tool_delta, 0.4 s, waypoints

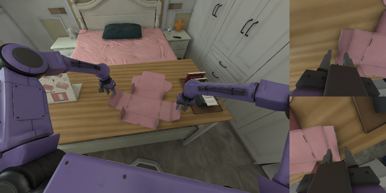R 241 603 351, -2 100 1, 97 2 -25, 40. L -250 603 480, 2 100 0, 97 -2 -26, 40. Base. Head 10 53. Camera 680, 0 80 60, 100 0 0

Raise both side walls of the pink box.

R500459507498500500500 L500543508502500500500 E500500
